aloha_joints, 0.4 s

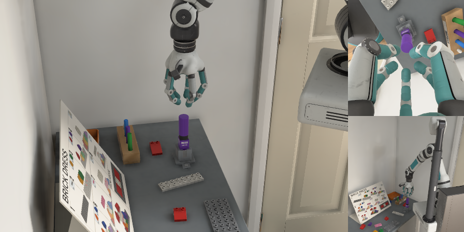R joints -17 21 120 0 40 63, 492 129 966, 0 0 -100, 69 -72 0, 34, tips 0 -29 145, 22 -7 144, 13 19 144, -13 18 145, -22 -7 145. Torso joints 720. Base. Camera 12 1373 1669, 33 -80 -50, -93 -38 0
[-0.291, 0.360, 2.087, -0.005, 0.696, 1.103, 0.21, 0.000, -0.029, 0.145, 0.022, -0.007, 0.144, 0.013, 0.019, 0.144, -0.013, 0.018, 0.145, -0.022, -0.007, 0.145, 0.720, 0.000, 0.000, 0.000]

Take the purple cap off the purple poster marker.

[-0.293, 0.406, 2.088, -0.006, 0.649, 1.104, 0.28, 0.000, -0.030, 0.146, 0.028, -0.009, 0.146, 0.018, 0.024, 0.146, -0.018, 0.024, 0.146, -0.029, -0.009, 0.146, 0.720, 0.000, 0.000, 0.000]
